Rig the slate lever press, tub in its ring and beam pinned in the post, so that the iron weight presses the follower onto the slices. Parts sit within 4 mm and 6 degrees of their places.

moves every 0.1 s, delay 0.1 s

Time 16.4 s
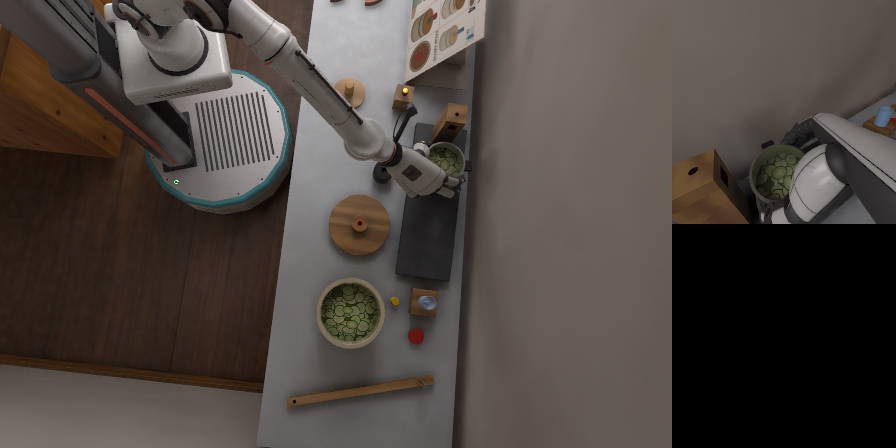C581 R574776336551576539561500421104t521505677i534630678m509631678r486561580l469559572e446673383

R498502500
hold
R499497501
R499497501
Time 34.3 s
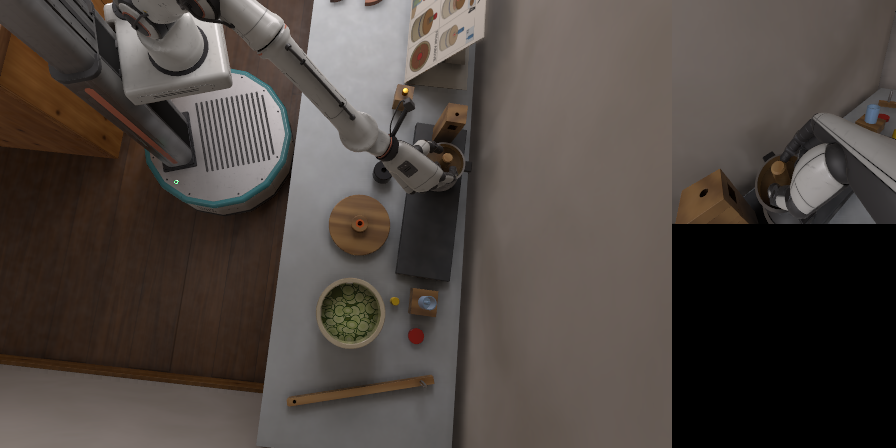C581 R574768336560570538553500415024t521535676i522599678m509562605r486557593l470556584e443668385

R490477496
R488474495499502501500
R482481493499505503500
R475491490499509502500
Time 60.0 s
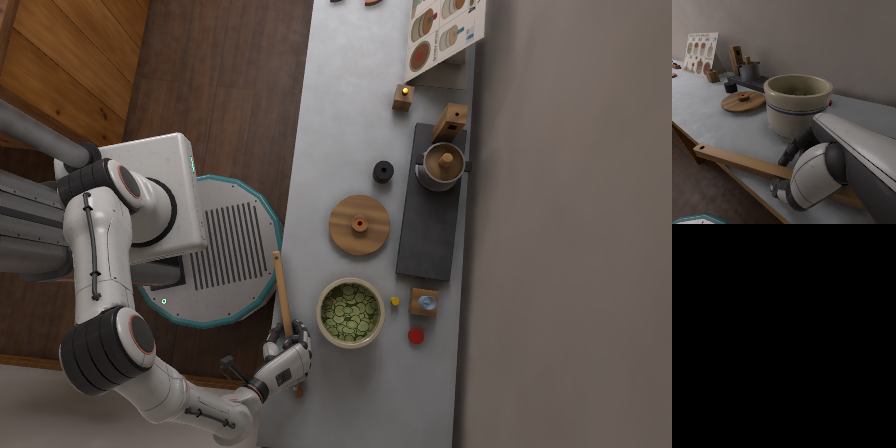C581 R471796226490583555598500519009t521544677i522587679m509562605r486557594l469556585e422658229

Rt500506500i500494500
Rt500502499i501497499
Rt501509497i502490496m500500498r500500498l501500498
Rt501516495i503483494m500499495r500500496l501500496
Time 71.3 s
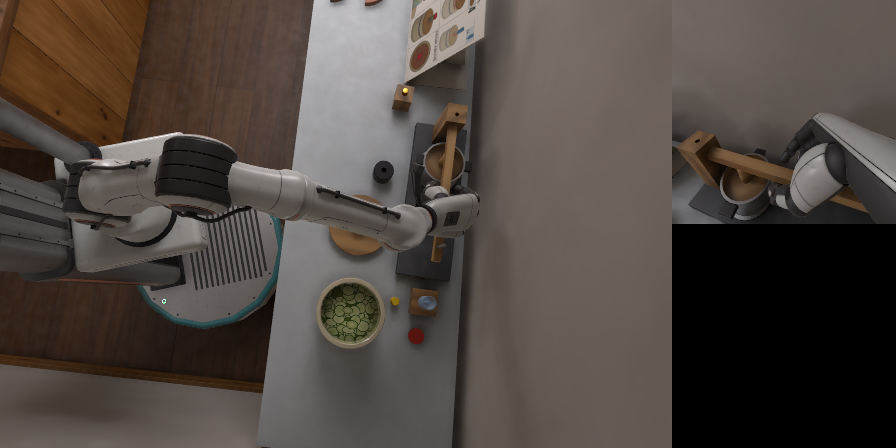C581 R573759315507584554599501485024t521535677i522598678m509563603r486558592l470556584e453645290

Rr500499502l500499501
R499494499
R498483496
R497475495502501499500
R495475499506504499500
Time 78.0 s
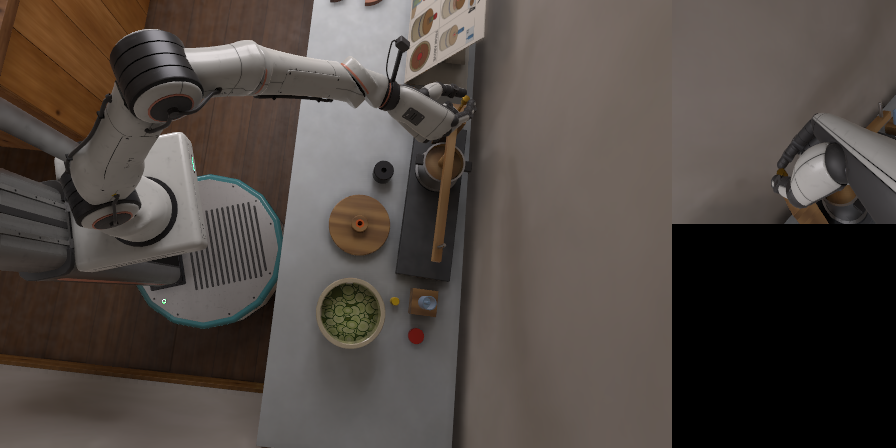C581 R578732361573549547554500416003t522550676i523583678m509564589r486561579l469560572e440638323

hold
hold
R500499499501498501500
R500499499502495502500
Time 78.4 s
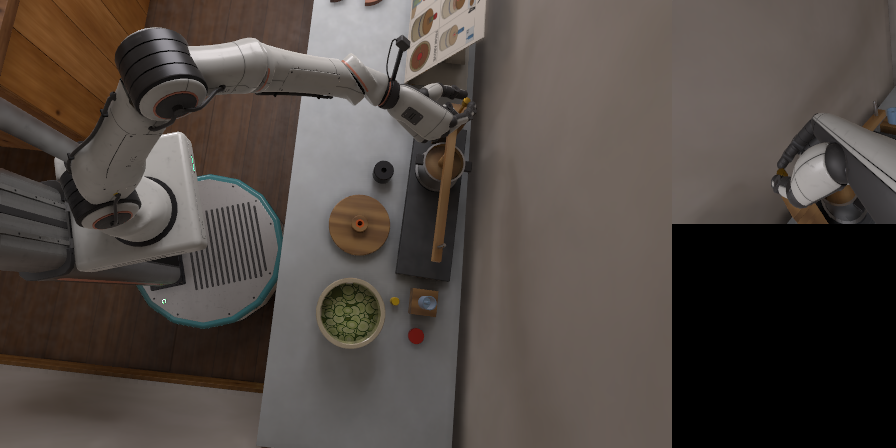C581 R578732361574549545552500415003t521550676i523583678m509564589r486561579l469560572e440638323

R501499498502494502500
R500500498501495502500
hold
hold
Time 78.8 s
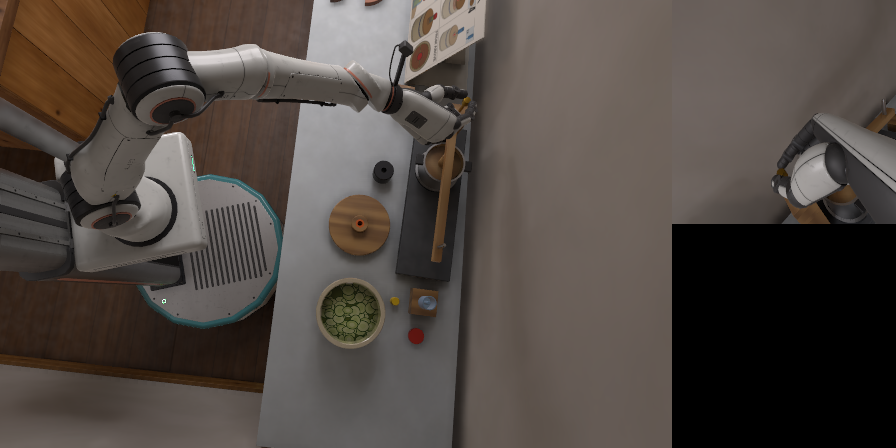C581 R579733361569550552558503419003t521550676i523583678m509564589r486561579l469560572e440637321

Rt503511497
hold
R499499499501500500500
R499500499501499501500
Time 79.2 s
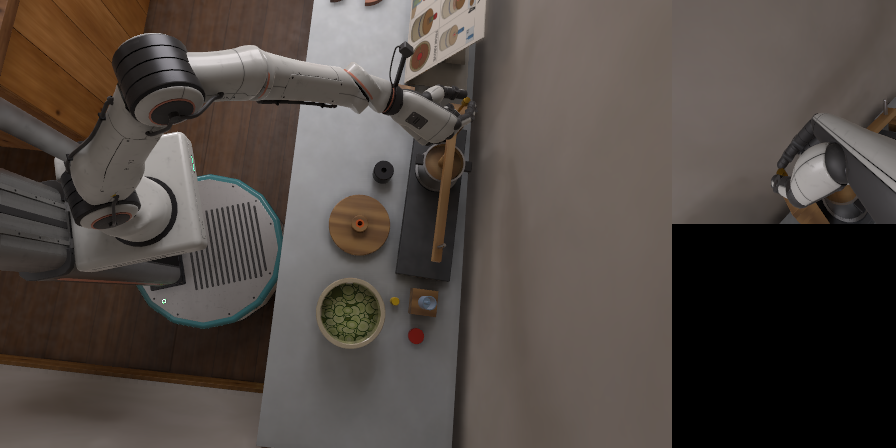C581 R579733361569550552558503419002t523550676i523583678m509564589r486561579l469560572e440637321

R499501499501498501500
R500501499501497501500
R499502498502497501500
R499503498
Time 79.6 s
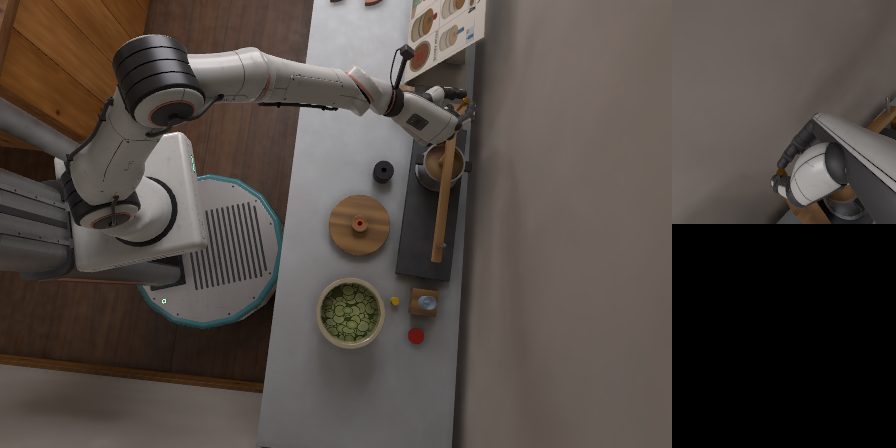C581 R579734361567550555561506421002t523550676i523583678m509564589r486561579l469560572e441637319

R499504499
R499504500
R499504499
R499504499
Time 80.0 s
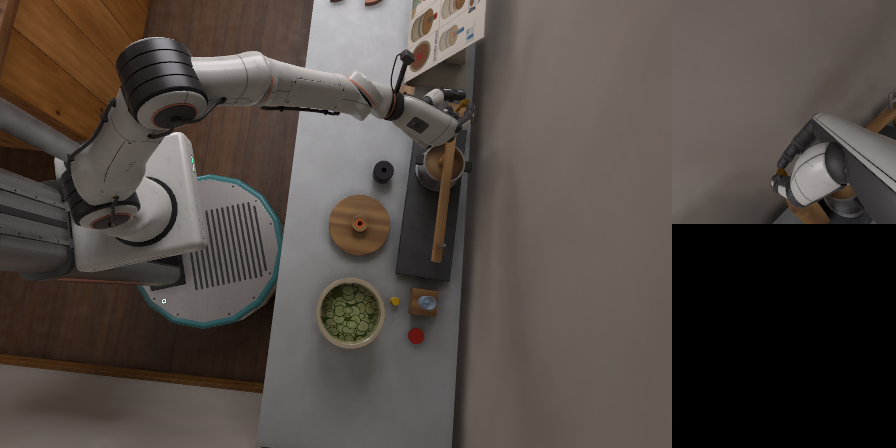C581 R579736361566550556562507421002t523550676i523583678m509564589r486561579l469560572e441638320

R499499499t500510497
hold
hold
hold
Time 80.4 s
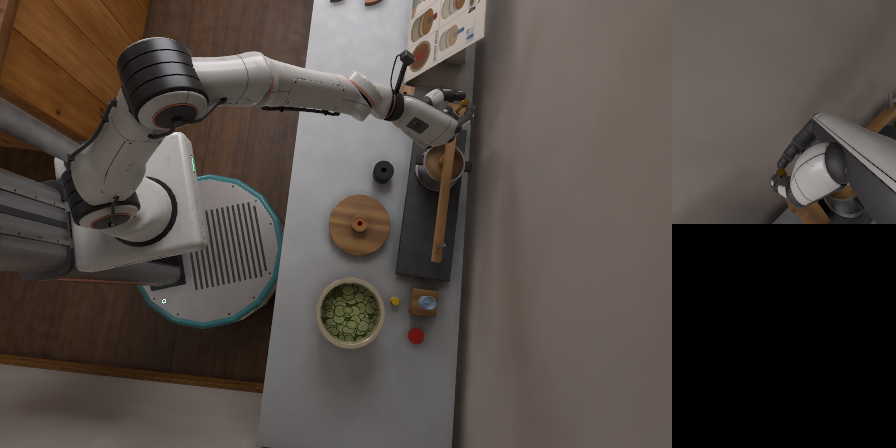C581 R579736361566550556562507421002t523550676i523583678m509564589r486561579l469560572e441638320

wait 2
R499496499
R499494499
R499494500499502498500
R498496500498505497500
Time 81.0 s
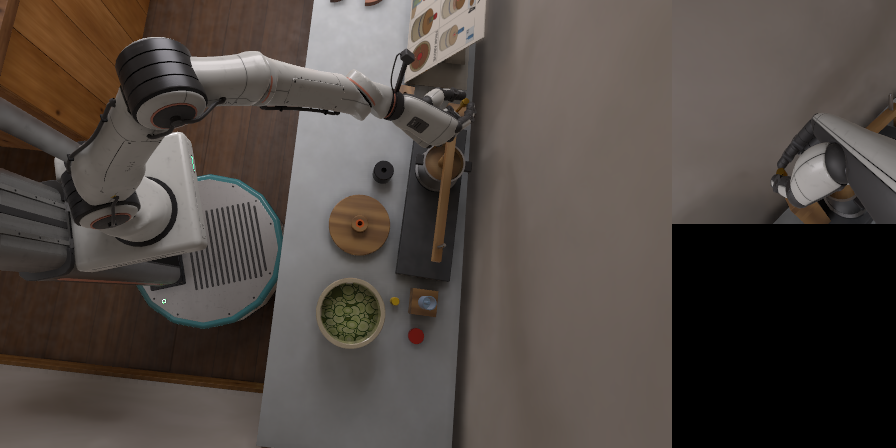C581 R579735361566550556562507421002t523550676i523583678m509564589r486561579l469560572e441637319

R498498500497506497500
R498499500497506497500
hold
hold
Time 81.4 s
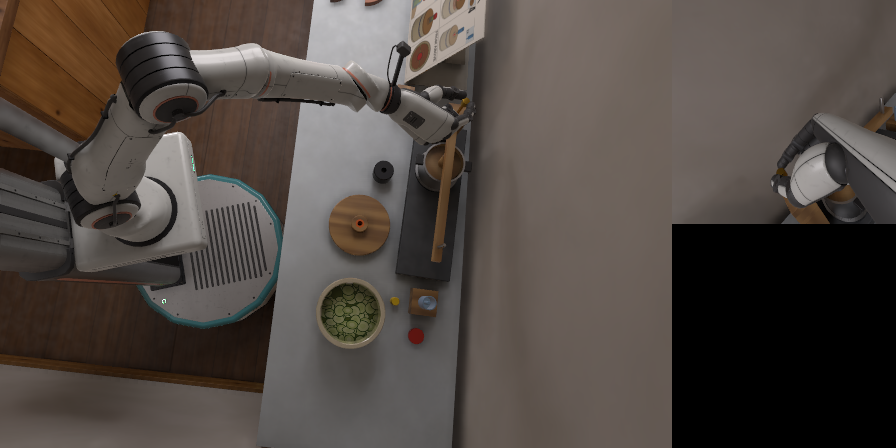C581 R578734361573549548555500416002t523550676i523583678m509564589r486561579l469560572e441639323

hold
hold
R499500499500501500500
R500501498
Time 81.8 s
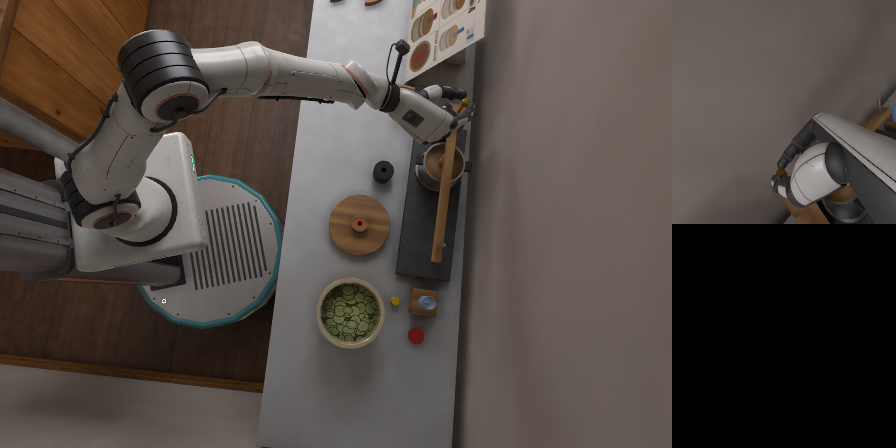C581 R578734361573549547554500416002t523550676i523583678m509564589r486561579l469560572e441639323

R500502499
R499503499
R499504499
R499505499
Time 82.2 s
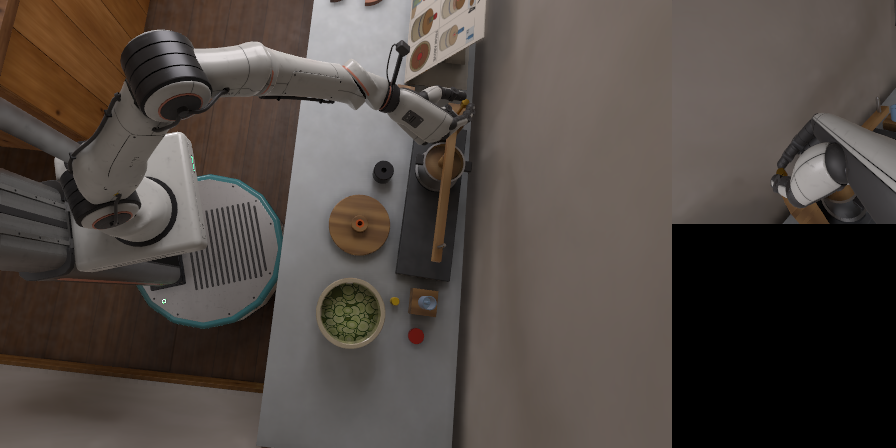C581 R579736361573549547554500416002t523550676i523583678m509564589r486561579l469560572e442640324

R499504499
R499504499
R499504499
R499504499
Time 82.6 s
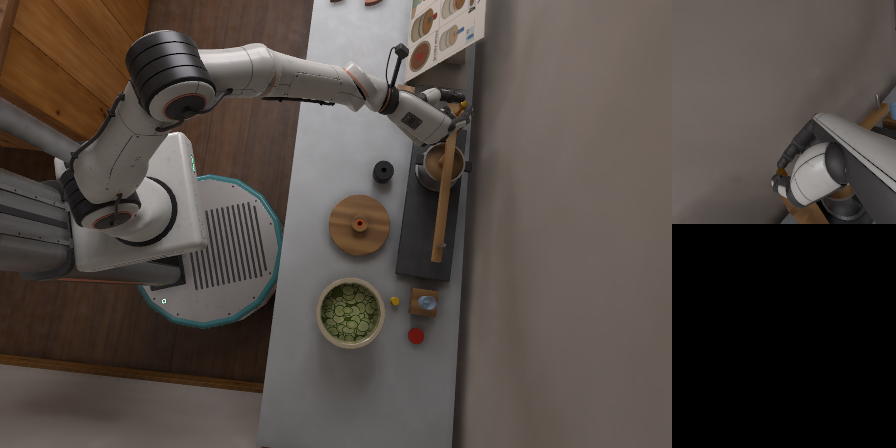C581 R579738361573549547554500416002t523550676i523583678m509564589r486561579l469560572e443641324

R499504499501500500500
R499505499
R499505499
R500504499
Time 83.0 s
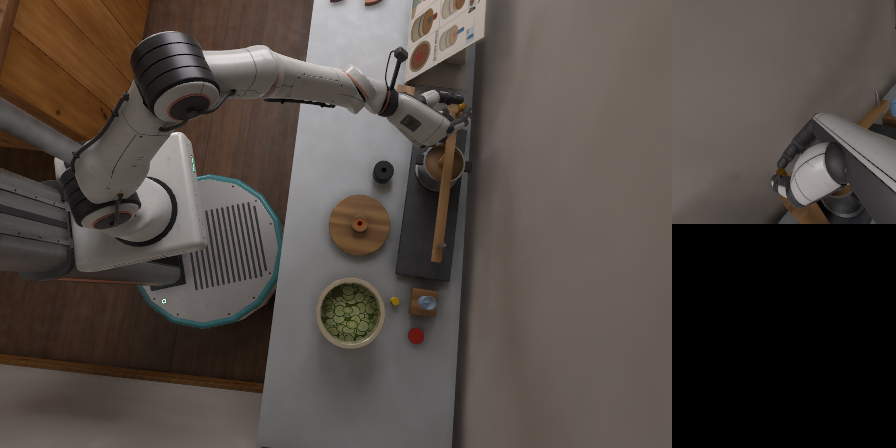C581 R579741361573549547554501416002t523550676i523583678m509564589r486561579l469560572e444642324

R499503499t499510497i501488496
R499504499
R499505499
R499505499
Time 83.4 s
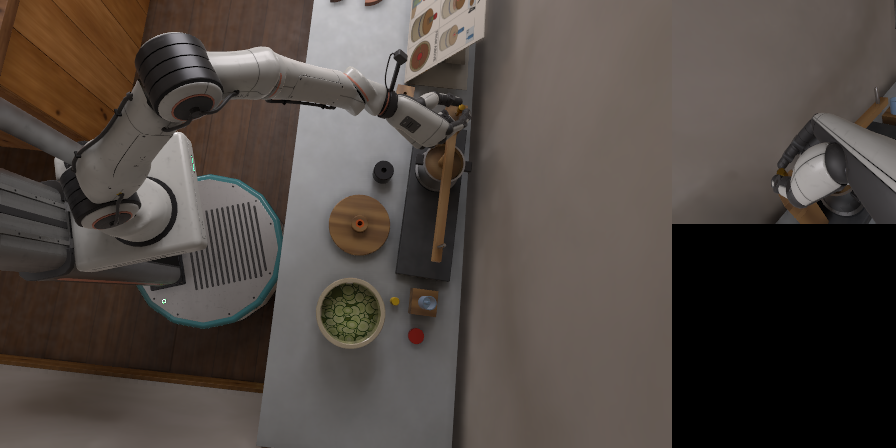C581 R579743361573549547554501416002t521550676i522583678m509564589r486561579l469560572e445644325

R499504499
R499504499
R499504499
R499504499
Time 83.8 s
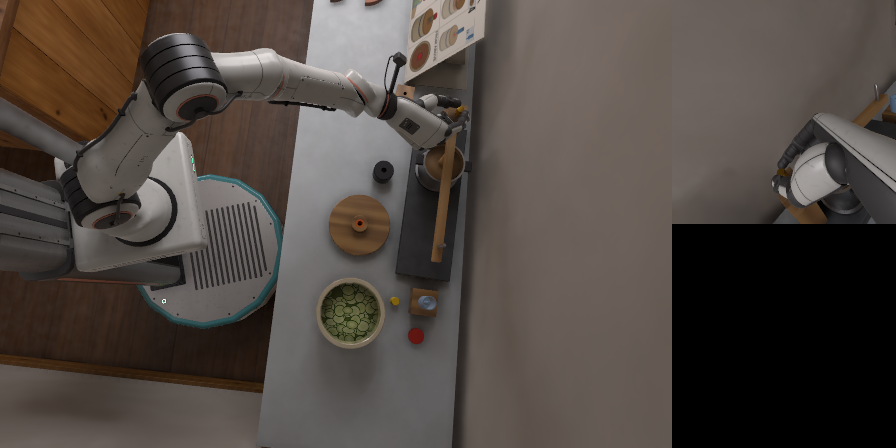C581 R579746361573549547554501416002t521550676i522583678m509564589r486561579l469560572e446645326

R499504499
R499504499
R499505499
R499504499
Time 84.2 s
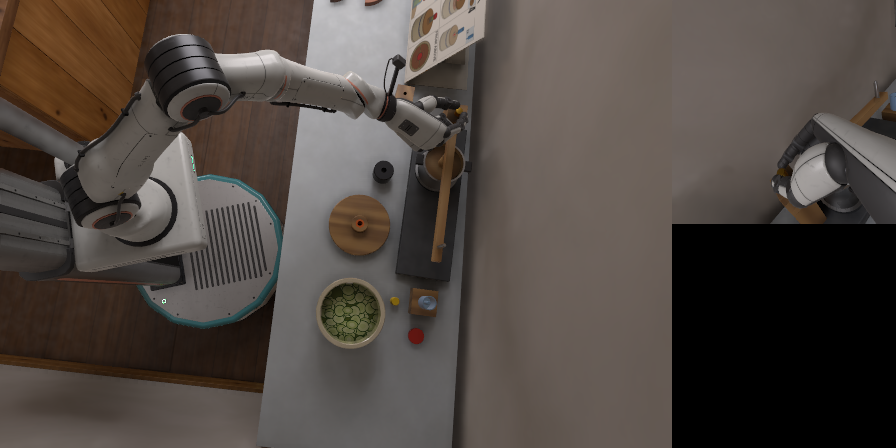C581 R579748361573549547554501416002t521550676i522583678m509564589r486561579l469560572e447646326

R499503499
hold
hold
Rt501507498i502491497
